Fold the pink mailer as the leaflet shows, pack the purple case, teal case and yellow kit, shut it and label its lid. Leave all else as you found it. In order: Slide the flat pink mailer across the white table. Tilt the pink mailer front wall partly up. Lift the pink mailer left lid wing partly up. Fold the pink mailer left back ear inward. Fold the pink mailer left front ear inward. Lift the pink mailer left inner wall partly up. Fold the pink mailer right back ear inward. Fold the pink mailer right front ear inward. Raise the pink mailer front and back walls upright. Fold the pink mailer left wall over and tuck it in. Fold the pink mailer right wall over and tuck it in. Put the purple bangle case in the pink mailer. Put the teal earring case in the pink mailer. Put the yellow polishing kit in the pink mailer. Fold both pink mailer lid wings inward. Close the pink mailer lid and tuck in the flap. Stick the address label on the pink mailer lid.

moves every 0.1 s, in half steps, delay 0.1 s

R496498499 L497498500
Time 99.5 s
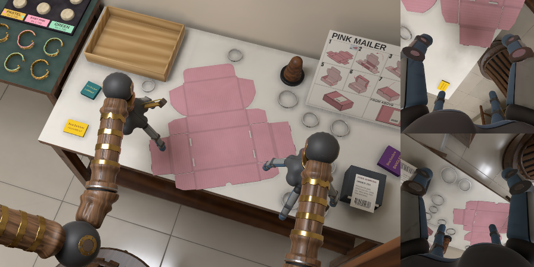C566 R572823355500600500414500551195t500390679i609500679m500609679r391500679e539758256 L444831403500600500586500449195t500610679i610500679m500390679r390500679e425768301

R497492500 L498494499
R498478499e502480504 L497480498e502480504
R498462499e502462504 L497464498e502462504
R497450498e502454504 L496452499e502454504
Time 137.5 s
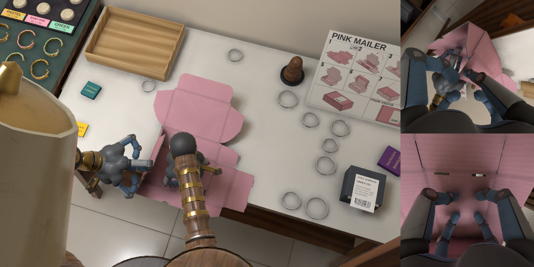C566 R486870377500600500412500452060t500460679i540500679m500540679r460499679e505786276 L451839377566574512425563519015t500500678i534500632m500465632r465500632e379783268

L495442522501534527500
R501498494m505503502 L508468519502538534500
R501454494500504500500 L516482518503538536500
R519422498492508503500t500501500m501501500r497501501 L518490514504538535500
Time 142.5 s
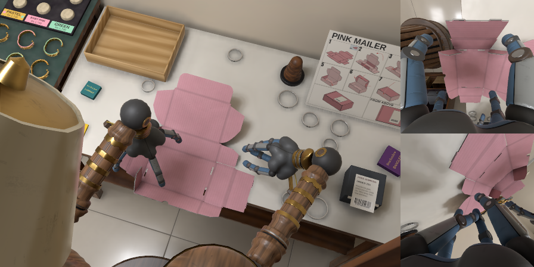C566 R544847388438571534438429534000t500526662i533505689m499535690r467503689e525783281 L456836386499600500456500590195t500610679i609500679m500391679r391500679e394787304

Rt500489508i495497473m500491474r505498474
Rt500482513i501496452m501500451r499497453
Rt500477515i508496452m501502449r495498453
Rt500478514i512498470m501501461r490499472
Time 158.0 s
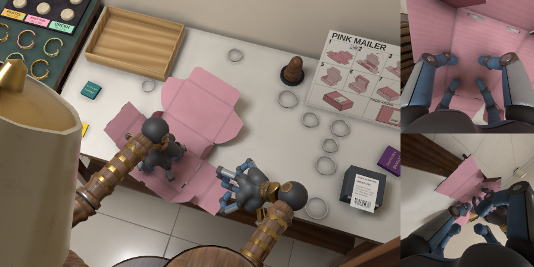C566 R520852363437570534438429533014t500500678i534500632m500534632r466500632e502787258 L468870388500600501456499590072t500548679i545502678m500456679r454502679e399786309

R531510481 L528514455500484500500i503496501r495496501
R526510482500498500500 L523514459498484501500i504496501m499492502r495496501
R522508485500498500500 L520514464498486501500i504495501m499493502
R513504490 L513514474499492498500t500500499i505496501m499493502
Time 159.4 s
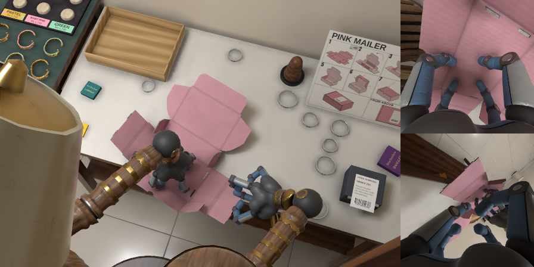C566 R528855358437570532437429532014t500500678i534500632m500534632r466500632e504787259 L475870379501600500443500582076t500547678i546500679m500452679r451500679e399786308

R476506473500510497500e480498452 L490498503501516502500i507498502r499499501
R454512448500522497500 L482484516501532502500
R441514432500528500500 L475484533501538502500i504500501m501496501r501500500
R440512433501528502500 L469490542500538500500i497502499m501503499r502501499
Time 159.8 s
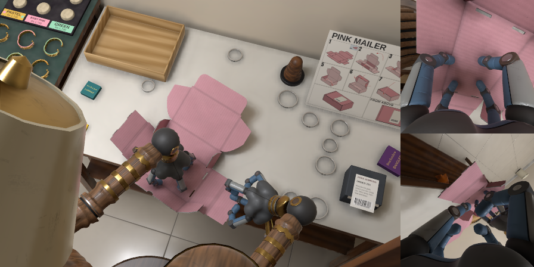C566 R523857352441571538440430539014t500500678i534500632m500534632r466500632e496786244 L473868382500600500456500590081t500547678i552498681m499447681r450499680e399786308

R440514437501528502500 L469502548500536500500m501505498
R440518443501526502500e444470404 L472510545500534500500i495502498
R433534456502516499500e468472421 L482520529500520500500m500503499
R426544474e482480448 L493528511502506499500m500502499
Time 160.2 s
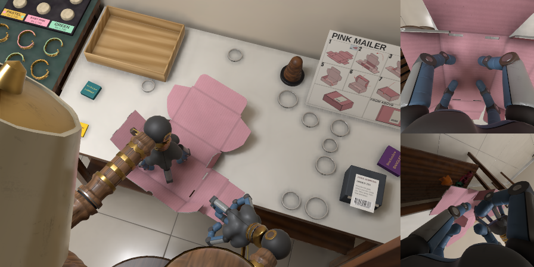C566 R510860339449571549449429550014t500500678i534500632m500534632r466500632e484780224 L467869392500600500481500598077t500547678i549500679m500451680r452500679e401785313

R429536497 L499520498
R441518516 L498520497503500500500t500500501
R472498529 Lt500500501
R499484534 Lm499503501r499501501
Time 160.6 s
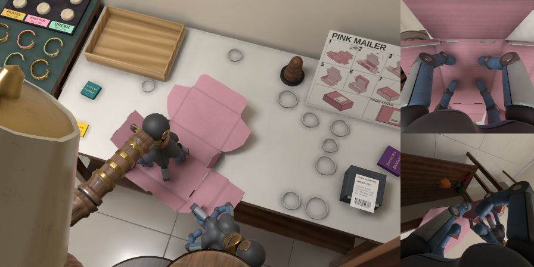C566 R496866341450571550449429549014t500500678i534500632m500534632r466500632e483779221 L467870392500600500483500598077t500547679i549499678m500450678r453499678e401785313

R513476539
R509474541 Li498502501
R495470542 Lm499504501
R480470539
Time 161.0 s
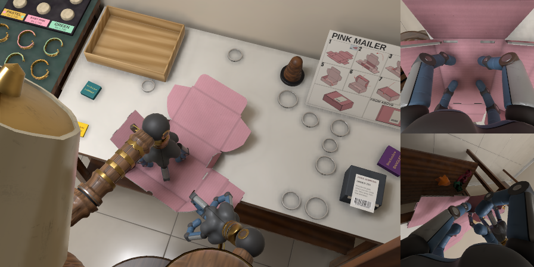C566 R497861349450571550449429549014t500500678i534500632m500534632r466500632e486781226 L467870392500600500483500598077t500547679i549499679m500450679r453500679e401785313

R460476537 Lt500501500i497502501m499505500
R443482535
R435494531 Lm499505500
R434510526 Lm499505500r499501501
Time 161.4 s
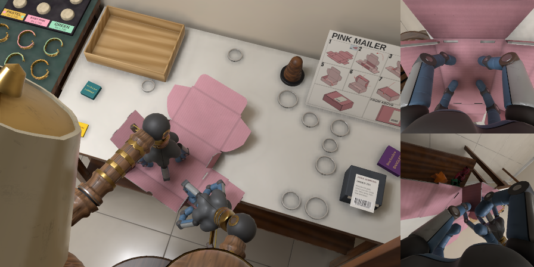C566 R486857357450571550449430550015t500500679i534500632m500534632r466500632e486781228 L467870392500600500483500599077t500548679i549500679m500451679r453500679e401785313

R437528514
R445536505t500500501 Lm499505500
R466526499 Lm499506500
Li497502500
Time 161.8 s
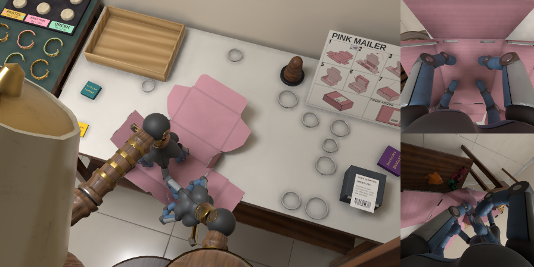C566 R475863359450571550449429549015t500500679i534500632m500534632r466500632e486781228 L467870392500600499483501599077t500548679i548500679m500451679r452500679e401785313

Rt500503498 Lt500500501
Rt500504497 Lm499506499r498501501
Rt500503498
Rt500497501 Li497502500r498501501
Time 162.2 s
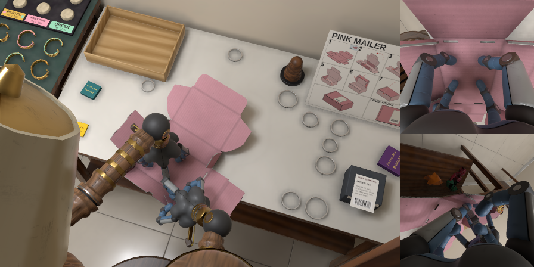C566 R475863359450571550449429549011t500504677i534500632m500534632r466500632e486781228 L467870392500600500483500599074t500547679i548500679m500453679r453500679e401785313

R498502501t500494503
Rt500494503 Lm500502500
Rt500495502 Lt500502500m500501500r498502501
R501500502 Lm500500501
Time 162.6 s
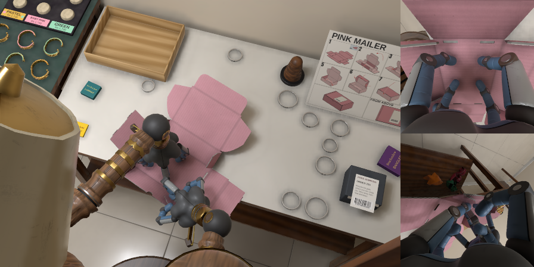C566 R475863359450571550449429549015t500499679i534500632m500534632r466500632e486781228 L466870392500600501483499599072t500547679i548500679m499455678r453499679e401785313

Rt500498501 Lm500499500
hold
Rt500499501 Lm500498501r498503502
Li498503501m501497501
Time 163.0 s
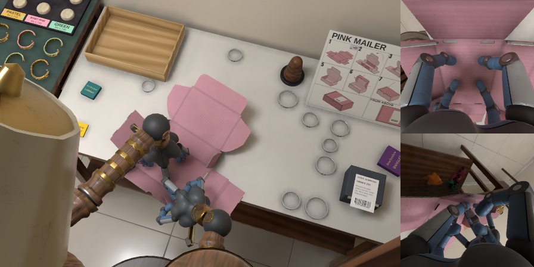C566 R475863359450571550449429549017t500498680i534500632m500534632r466500632e486782228 L466870392500600500483500599072t500547679i548500678m499455678r452499678e401785313

R517492492500502500500t500501500e490498497 Lt500502501
R549478482 Lm501496501
R572476471500502500500
R579488468t500501499 Lm501496501r497504501
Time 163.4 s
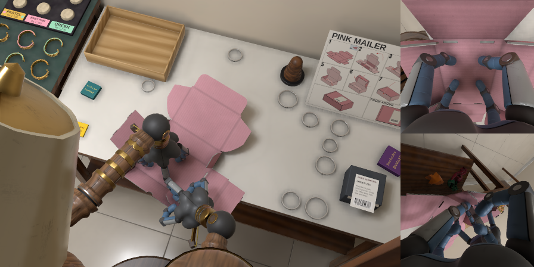C566 R482860356451571550450429550016t500499680i534500632m500534632r466500632e485781226 L467870392500600501483499599074t500548679i548499679m500455678r453499679e401785313

R583494473 Lt500501500m500495501
R585484489
R583472506
R581464515498496501500 Lm500494502r497505502
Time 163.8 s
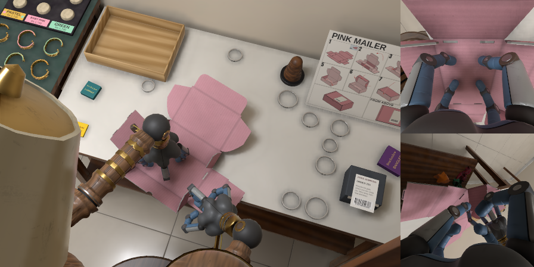C566 R501857352451571551450429550015t500500679i534500632m500534632r466500632e488782229 L467870392500600501483499599074t500548679i548500679m500454678r453499678e401785313

R570460524500486503500 Li498504501
R550456534501472502500
R529464533501472502500 Lr496505502
R510482520 Lm500494502
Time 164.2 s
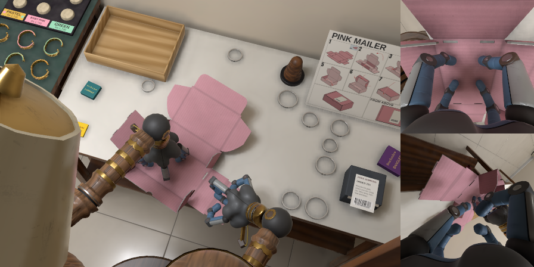C566 R514848357443569544445428542015t500500679i534500632m500534632r466500632e497786243 L467870392500600500483500599075t500548679i548500679m500453679r453499679e401785313

R499496506500496500500
Lm500494502
hold
Lm500493502r495506502
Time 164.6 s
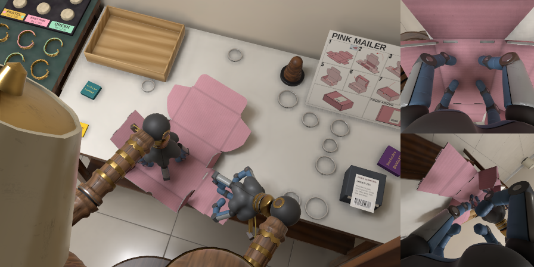C566 R515847358441569542444428540015t500499679i534500632m500534632r466500632e497786244 L467870392500600500483500599076t500549679i548500679m500453679r453499679e401785313

Lt500499500
Rt500484507i504500513m500504513r496500513
Rt500448513i524500537m500524537r476500537
Rt500420508i556500546m500556546r444500546
Rt500412494i569500532m500569532r431500532 Lm500493502
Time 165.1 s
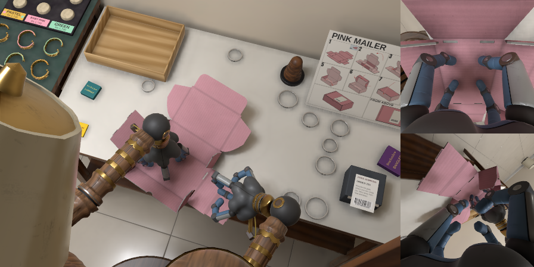C566 R515847358441569542444428540082t500453691i555500667m500555667r445501668e497786244 L467870392500600500483500599076t500548679i548500679m500453679r452501679e401785313

Rt500441490i553500512
Rt500466489i528500499m500527499r472499499 Li498505501r496503502
Lr496502502
Lr496501502
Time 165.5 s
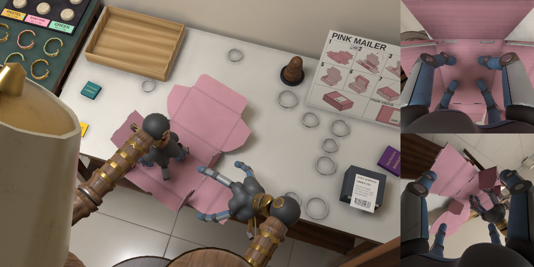C566 R515847358441569542444428540195t500392679i609500679m500608679r391500679e497786244 L467870392500600500483500598076t500548679i548499679m500452679r452503679e401785313

Rt500497499i501500500r499500500 Lr496500502
Rt500499500
Rt500501500 Lr497499502
Rt500504500m500497500
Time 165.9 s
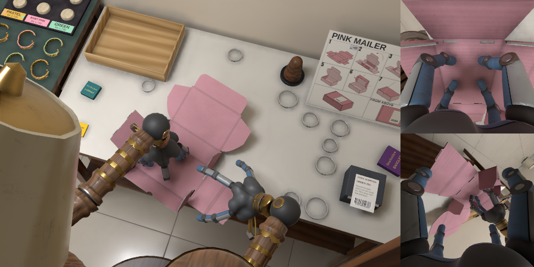C566 R515847358441569542444428540195t500390679i610500679m500609679r390500679e497786244 L467870392500600500482500598076t500548679i548499679m500452679r452503679e401785313

Rt500518506m500481505 Lr497498502
Rt500529508
Rt500529507m500481504
Rt500530504m500482503 Lm499495501r497498501
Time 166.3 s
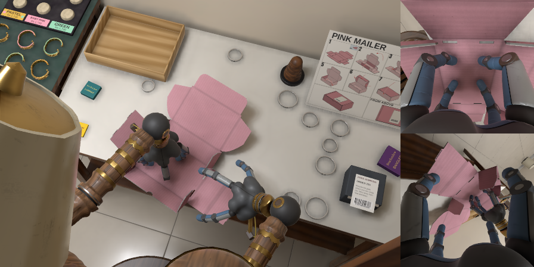C566 R515847358441569542444428540155t500416686i610500679m500591683r390500679e497786244 L467870393500600500482500598077t500548679i546502679m501451679r452502679e401785313

Rt500535498m500486501 Li500503501r497497501
Rt500536495m500488500 Li501502501m499496501
Rt500536491m500492499 Li502501501
Rt500534486m500493499 Lt500501500i503500501m498497501
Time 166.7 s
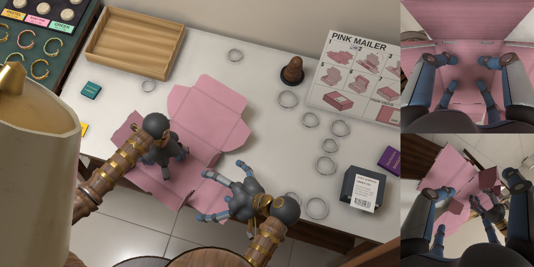C566 R515847358441569542444428540091t500464681i610500679m500575684r390500679e497786244 L467870393500600500482500598077t500547679i545503678m501450679r452501679e401785313

Rt500532483m500493499 Li503499501r497497501
Rt500529481m500493498 Li504499501m498498501
Rt500522485m500494498 Li504498501m498498502r497496501
Rt500518489m500495498 Lm498499502
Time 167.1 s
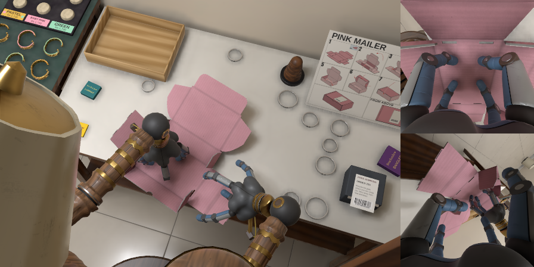C566 R515847358441569542444428540051t500496661i610500679m500567682r390500679e497786244 L467870393501600500483500598077t500547679i546503678m501450678r452501679e401785313

Rt500515492m500494498 Li505497502r497496502
Rt500514492m500494498 Lm498500502
R499500498t500514490 Li506496502
Rt500515486 L497520492t500501501m497500502
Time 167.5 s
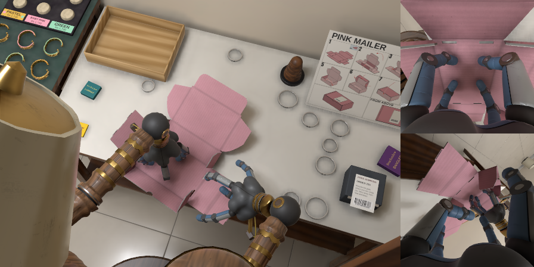C566 R515847358441569542444428540027t500515651i610500679m500561680r390500679e497786244 L467870393501600500483500598077t500547679i546503678m501450679r452500679e401785313

R499500498t500514482m500499499 Li506495502m497501502r497496501
Rt500513478
Rt500510482 Li506496502
Rt500506488 Lt500501500m496501501
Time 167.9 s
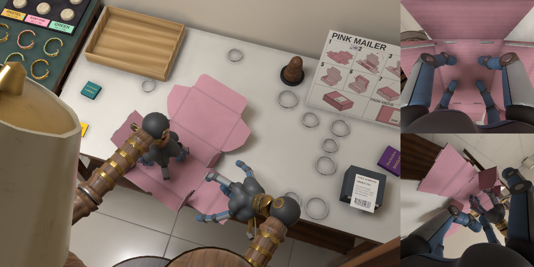C566 R515847358441569542444428540007t500533625i610500679m500560679r390500679e497786244 L467869393501600500483500599077t500548679i548500679m501451679r452499679e401785313

R495510504t500503495
R489528511502500499500 Lm496502501r497498501
R485540517
R485544520503500498500 Lr498499501
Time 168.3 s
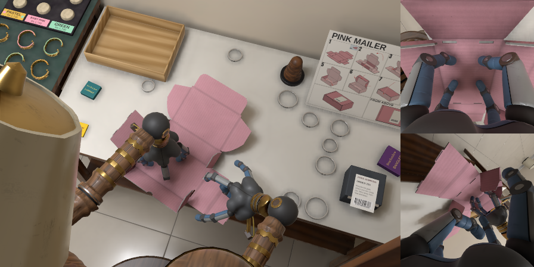C566 R513854361442569543443428539006t500534622i610500679m500560679r390500679e498786245 L467869393500600500483501599077t500548679i548499679m501451679r452499679e401785313

R486544518 Lm496502500
R485544517502500496500
R484540518
R482538519503500498500 Lr498499500
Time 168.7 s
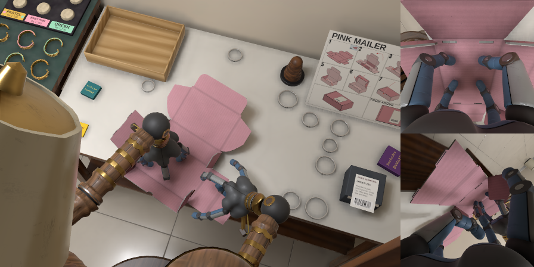C566 R509863365443569544442428538006t500534622i610500679m500560679r390500679e499787248 L467870393500600500483500599077t500548679i549498679m500451679r451499679e401785313

R481536518 Li503500501m496502500r499499500
R477532516 Lt500499500i503500502
R474526515
R471522518 Li503501502m496503500
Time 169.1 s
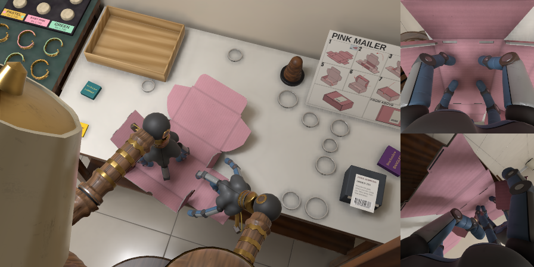C566 R505870369443569544442428537006t500534622i610500679m500560679r390500679e500787251 L467870392500600500483500599077t500548679i549498679m500451679r451499679e401785313

R469514522 Li502501502
R467504523
R470494516501500504500 Li502502502r500500501
R475484507504500512500
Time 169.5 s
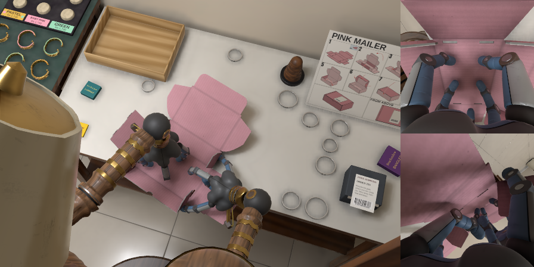C566 R499871373442568544442427537006t500534622i611498679m500560679r389498679e501787253 L467870393500600500483500599076t500548679i549498679m499453679r451499679e401785313

R476476501508500519500i499503500r502504500 Lr501500501
R477474500510500523500i498508500r504507500
R480474498514498527500i497512501r506510501 Li501502501m498500501
R485474497518498529500i496512501r508512502 Lm499500501
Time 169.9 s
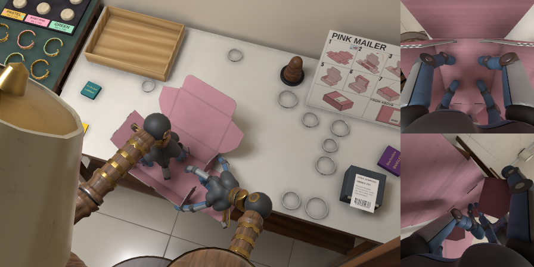C566 R494866373430552550457415530006t500534622i611502678m500560679r390501678e501787252 L467870393500600500483500598074t500547679i549499679m498454679r452501679e401785313

R490478497516500523500i495512502r507512503 Li500503501m499499501
Ri495507502r507508503
Lm500499501r501498501
Lm500498501
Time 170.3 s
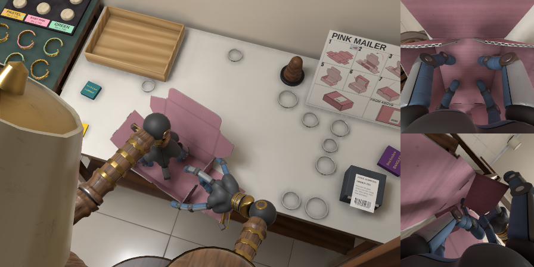C566 R494863373427544552464410526006t500534622i609508679m500560679r393507679e501787253 L467870393500600500482500598074t500547679i549499679m498454679r452501679e401785313

Li499503501
Lm500497501
Ri494492501r506493501 Lm501497501r501498501
Ri493492502r509493502 Li498504501
Ri494494501
Ri498500500r505499501 Lm501496501
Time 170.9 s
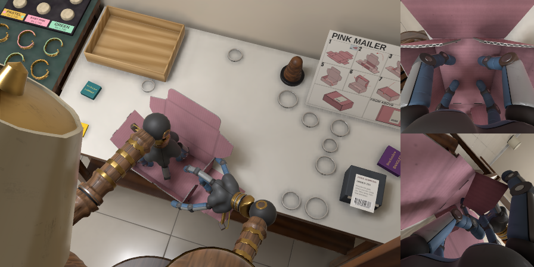C566 R494863373427544552464410525006t500534622i606501680m500560679r396502680e501787253 L467870393500600500482500598074t500547679i549499679m499454679r452500679e401785313

Ri499501500r503500501 Li497504501m502496501
Ri499500500
Ri498499500r503499501 Li497505501m502496501
Li496505501m502495501
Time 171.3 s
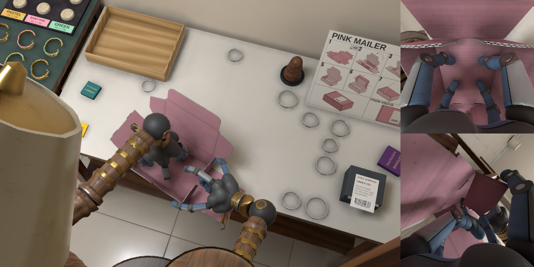C566 R494863373427544552464410525006t500534622i606501679m500560679r396502680e501787253 L467870393500600500482500598074t500547679i549499679m499453679r452500679e401785313

Lr502499501
hold
Lm502496501
Li496506500
Lr502499500
Ri488500502r512499502 Li495506500m501498500
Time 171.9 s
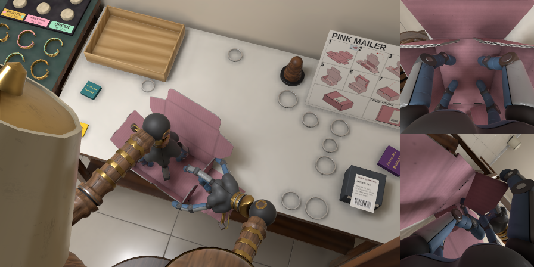C566 R494863373427544552464410525006t500534622i605500679m500560679r396501680e501787253 L467869393500600501482499598077t500547679i549500679m501451679r452500679e401785313

Ri484500504r513499503
Ri486501503
Ri492502502r509500502
Ri496503501 Lm500499501
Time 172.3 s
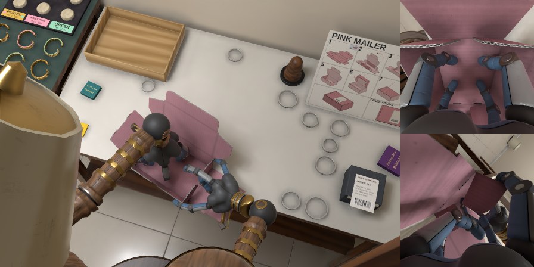C566 R494863373427544552464410525006t500534622i596500681m500560679r402501681e501787253 L467870393500600500482500598077t500547679i546503679m501451678r452500679e401785313

R497500500i498503501 Li499501501
Ri497503501r507500502 Li500501501
Li500500501m500500501
Lm499500501
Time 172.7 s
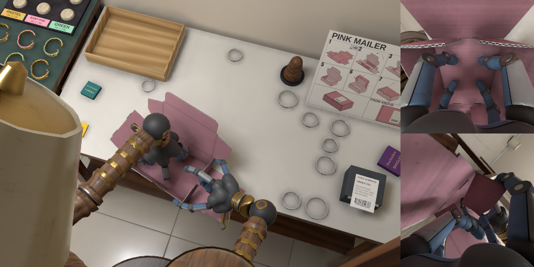C566 R494863373427544552464410525006t500534622i597501681m500560679r403501681e501787253 L467870393500600500483500598077t500547679i546503679m501451679r452500679e401785313

Li501499501
hold
Lt500501500i502498501m499501501
hold
Ri485499502r512499502 Li503497501
Ri483499502r514499502
Rr514499502 Li503496501
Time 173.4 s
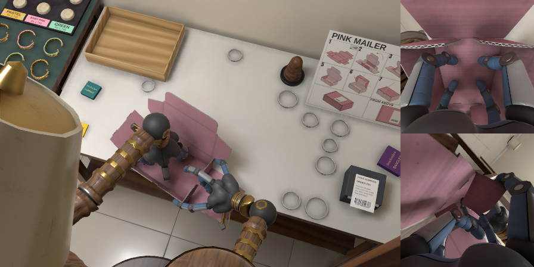C566 R494863373427544552464410525006t500534622i592501681m500560679r405501681e501787253 L467870393501600500483500599077t500548679i546503678m501451679r452500679e401785313

Rt500500498i489500502r513499502 Li504495501m498502501
Li504495502
Li504495502
Rt500500501 Li504496502
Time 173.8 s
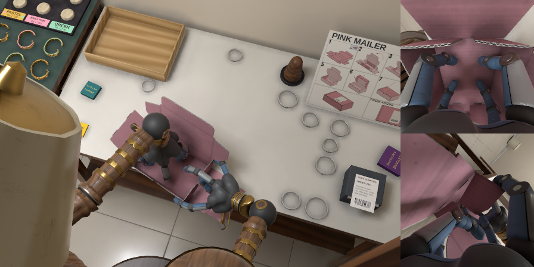C566 R494863373427544552464410525006t500534620i590501682m500560679r407501681e501787253 L467870393501600500483500599077t500548679i546501678m501451679r452500679e401785313

Li505495502
Lm498503501
Lm497503501
Li506495502
Lr501498500
hold
Rt500500501i492498500r507498500 Lm497503501
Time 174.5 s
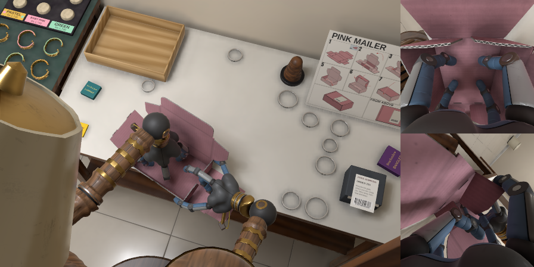C566 R494863373427544552464410525006t500534621i590501682m500560679r407501682e501787253 L467870393500600500483500599077t500548679i547499679m500452679r453500679e401785313

Li506497502
hold
Lr500498500
Ri493499501
Li505498502
hold
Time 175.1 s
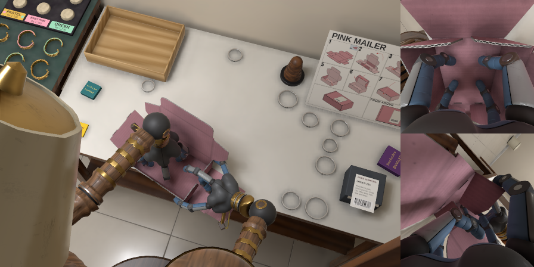C566 R493863373427544552464410525006t500534622i590500681m500560679r407501681e501787253 L467870392500600499483501599077t500548679i548499679m500452679r453499679e401785313

Li505499502m497503500
Lt500499500r499499500
hold
Lt500499501i505500502
Lr499500501
hold
Ri482500501r509499500 Li505501502
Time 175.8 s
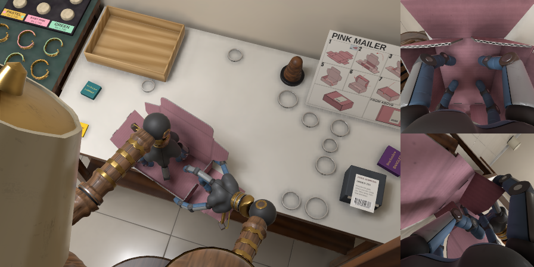C566 R493863373427544552464410525005t500535622i590500681m500560679r407501681e501787253 L467870392500600500483500599076t500548679i548499679m500452679r453499679e401785313

Lt500499500
hold
Rt500500499i487499501r510498501 Lr498501500
Ri489498501r511498501 Li505502502
